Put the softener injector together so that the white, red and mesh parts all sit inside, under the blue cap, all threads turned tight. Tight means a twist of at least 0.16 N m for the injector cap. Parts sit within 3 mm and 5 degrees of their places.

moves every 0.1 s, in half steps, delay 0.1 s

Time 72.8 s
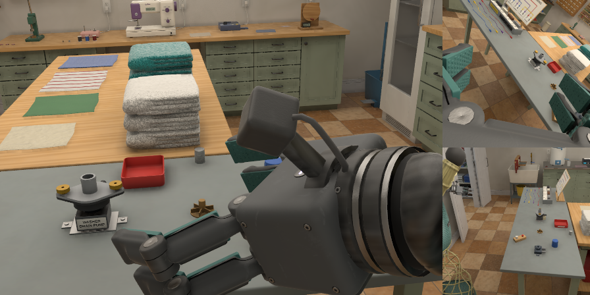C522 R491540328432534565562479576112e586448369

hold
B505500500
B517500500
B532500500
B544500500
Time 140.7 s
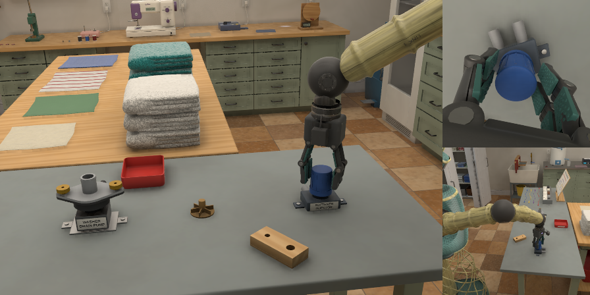C522 R554618494500600500593500463059e652499460

R498500499502398501500
R500500500502396501500
R500500500501396498500
R501500498501398498500
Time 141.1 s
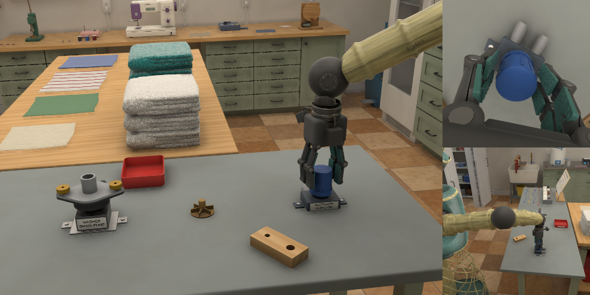C522 R554618494500600500592500540059e656505462

R498498499502398501500
R498500499502398501500
R500500500500398500500
R500500500500398500500
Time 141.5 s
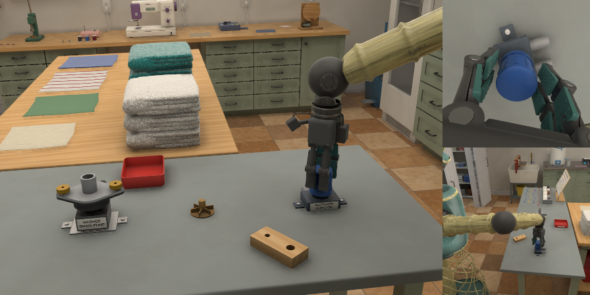C522 R554618494500600500537500593059e659509463

R498500499502398501500
R498500499502398501500
R500498500500398500500
R500500500500402500500
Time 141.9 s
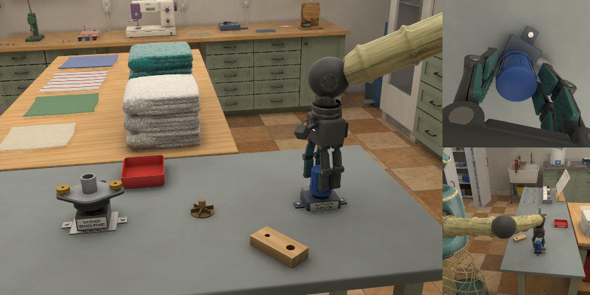C522 R554618494500600500460500592059e661514464

R498500499502416501500
R501500498503446500480
R500500500501500498500
R498500499498550499500e497500500
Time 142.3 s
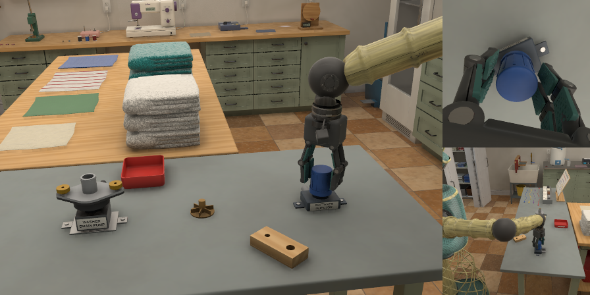C522 R554618494500600500415500553054e662516464

R498500499499582502500
R498500499499598502500
R498500499498604499493
R498500499498602499500
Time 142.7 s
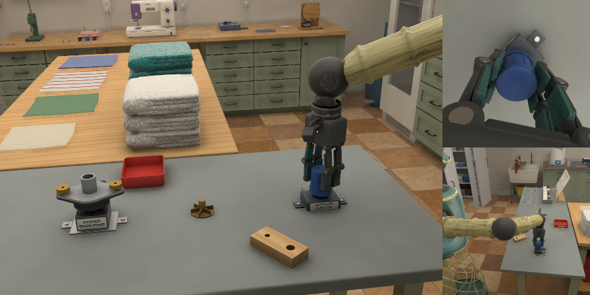C522 R554618494500600500455500589044e661514464

R498500499497602500504
R498500499497602500500
R500500500497602500500
R500500500497602500500
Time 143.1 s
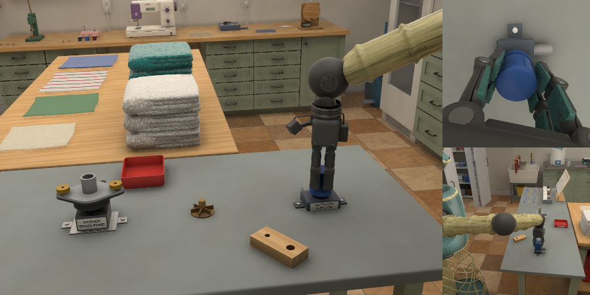C522 R554618494500600501531499595044e659510463

R500500500497602500500e492488497
R498500499497602500500
R500500500497602500500
R500500500499602502500
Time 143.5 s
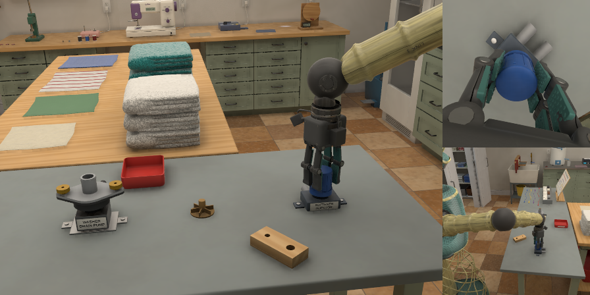C522 R554618494501600501589499546044e656505462

R500500500499602502500
R500500500499600502500
R500500500499602502500
R500500500499606502500
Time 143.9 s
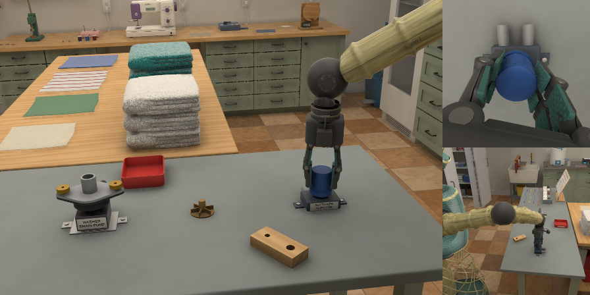C522 R554618494501600500596499471044e652499461

R500500500499600502500
R501500498500588500500
R501500498500572500500
R501500498500554500500
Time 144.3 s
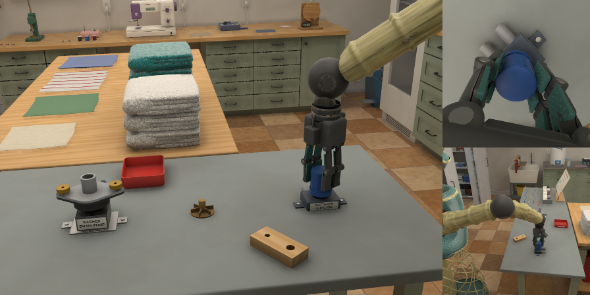C522 R554618494500600500550500413044e647493459

R501500498500540500500
R501500498500528500500
R501500498500518500500
hold
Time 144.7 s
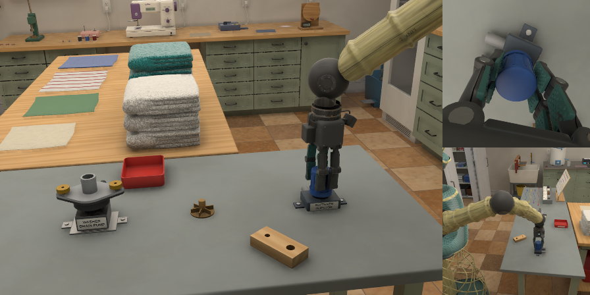C522 R554618494500600500519500402044e644489457

hold
R501500498498516499500
R501500498498534499500e494496498
R501500498498540499500
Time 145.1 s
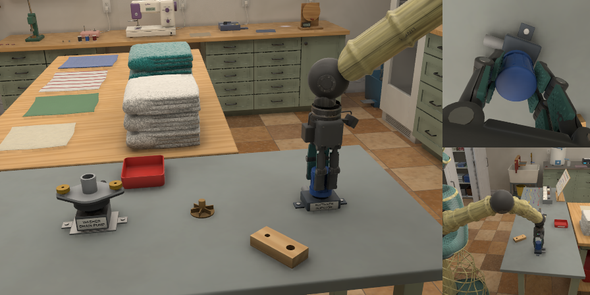C522 R554618494500600500510500401044e643488457

R501502498498538499500e479480492
R501500498498524499500
hold
hold
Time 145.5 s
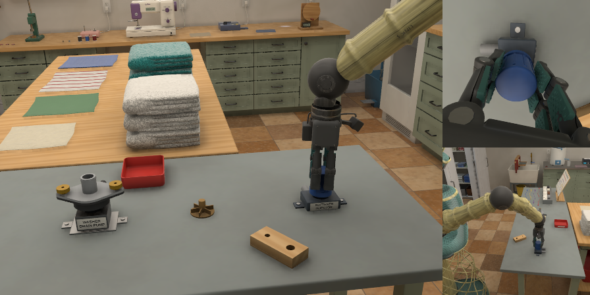C522 R554619494500600501485501401044e640485456

R501502498497516500500e474478489
R501502498497528500500e433448473
R501502498498520499500
R500500500500508497500
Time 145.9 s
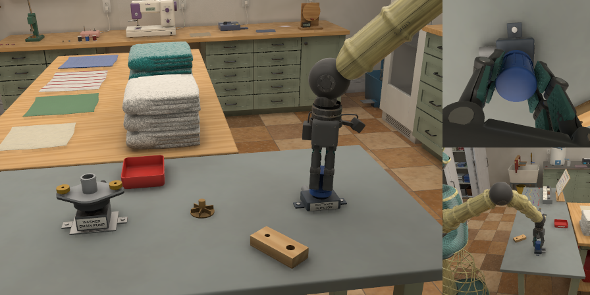C522 R554619494499600500475500403044e633480453

hold
hold
R500500500500500500500
hold
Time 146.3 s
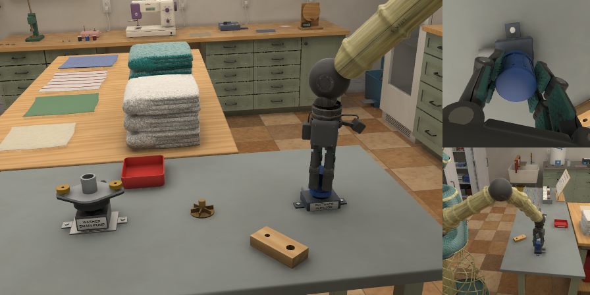C522 R554619494499600500472500404043e631478452

hold
hold
hold
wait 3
R500500500500500500526
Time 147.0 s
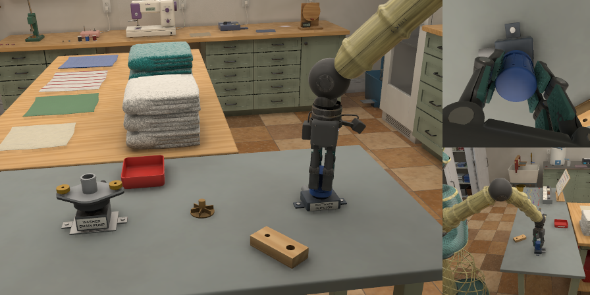C522 R554619494499600500472500404043e631478452

hold
hold
hold
R498496499500500500515
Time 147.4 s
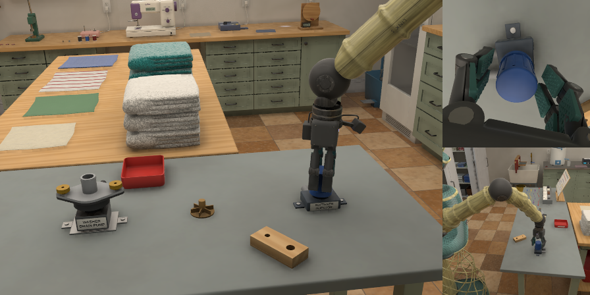C522 R554619494499600500472500404070e632478452

R498488499e493488493
R501476498e485474482
R501454498500502497500e490462476
R501434496e507460473
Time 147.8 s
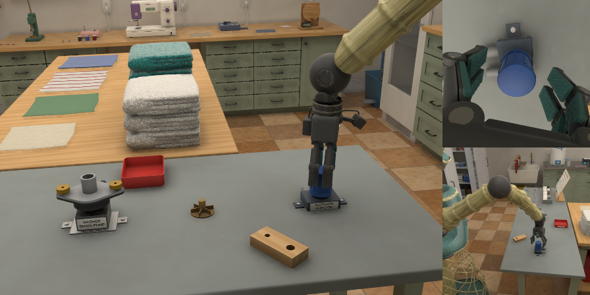C522 R554615494500600500472500404085e630475450

R502420490500500500500e526454467
R509416480
R516426470
R518446464
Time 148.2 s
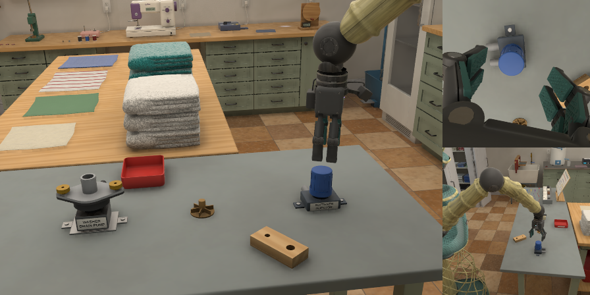C522 R556597491500600500471500404085e635465443

R515468469
R509484480
R504496491
hold
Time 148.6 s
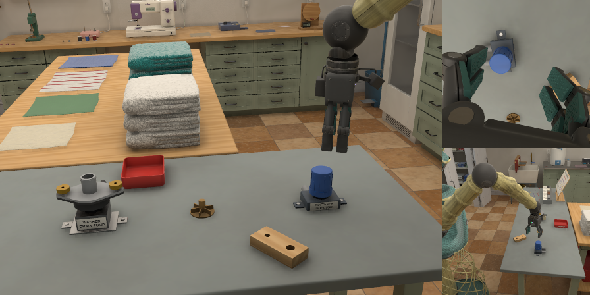C522 R558591485500600500471500404085e640459437

hold
hold
hold
hold
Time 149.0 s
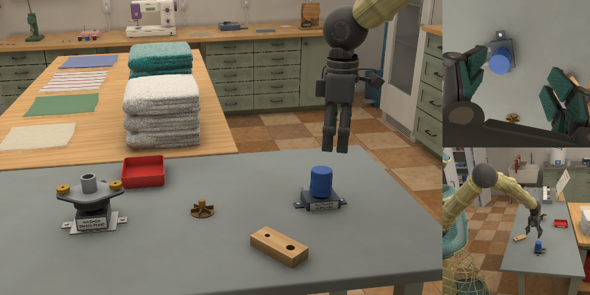C522 R559591485500600500471500404085e640459437

hold
hold
hold
hold
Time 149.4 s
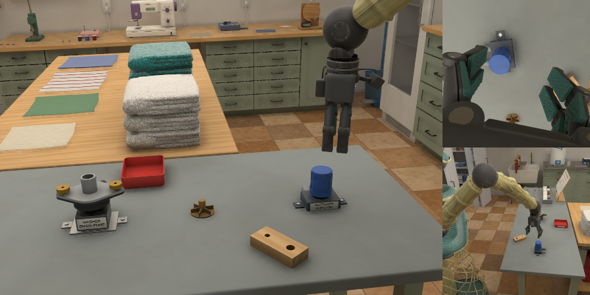C522 R559591485500600500471500404085e640459437

done
